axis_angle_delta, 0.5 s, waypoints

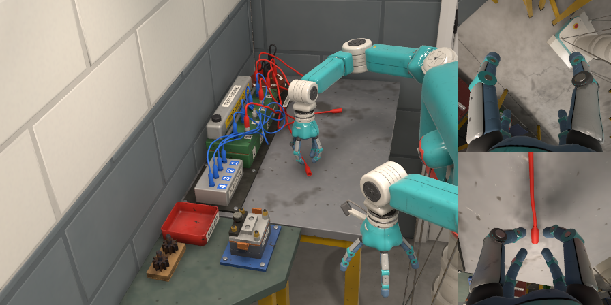R 436 -263 850, -2 15 -99, -78 61 11, 39, tips 0 -27 123, 27 0 123, 0 26 123, -27 0 123. L 328 346 984, 0 -1 -100, -1 -100 1, 126, tips 0 73 123, 73 0 123, 0 -73 123, -73 0 123. Base. Camera 528 1243 1881, 8 -83 -55, -100 -4 -9

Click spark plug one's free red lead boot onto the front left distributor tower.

right position: 0.0 0.0 -1.3; rotation: 0.23 0.97 -0.13 0.1; gripper: 3.9; thumb: 0.0 0.0 0.0; index: 0.0 0.0 0.0; middle: 0.0 0.0 0.0; ring: 0.0 0.0 0.0
left position: 0.0 0.0 0.0
